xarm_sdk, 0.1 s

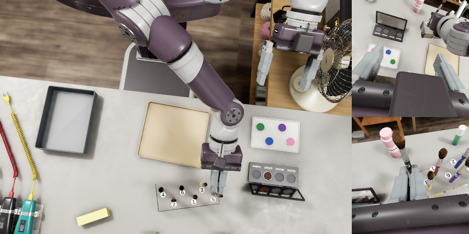R 526 265 131, 80 5 -60, 6 -100 1, 8. L 268 376 275, 79 -4 -61, 3 -99 11, 94. Camera 521 159 913, -21 -3 -98, -12 99 0
right.set_servo_cartesian([526.3, 265.4, 131.2, 179.4, -53.4, 4.0])
right.set_gripper_position(69)
left.set_servo_cartesian([268.5, 376.0, 275.1, 170.1, -51.9, 9.3])
left.set_gripper_position(850)

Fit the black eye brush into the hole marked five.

right.set_servo_cartesian([528.2, 265.7, 123.0, 179.5, -53.5, 4.1])
right.set_gripper_position(0)
left.set_servo_cartesian([268.3, 375.9, 275.1, 170.1, -51.9, 9.3])
